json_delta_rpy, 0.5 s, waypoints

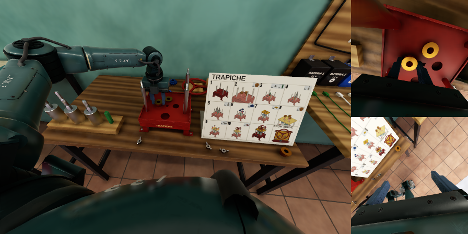R 333 -342 345, 23 -8 -97, -34 -94 0, 110. L 523 261 129, 1 -2 -100, 24 -97 2, 39. Base. Head 19 47. Camera 104 27 534, 64 23 -74, 33 -94 0

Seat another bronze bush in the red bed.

{"right": {"position": {"x": 0.2, "y": 0.2, "z": 0.1}}, "left": {"position": {"x": 0.2, "y": 0.5, "z": -8.0}, "grip": 0.23}}
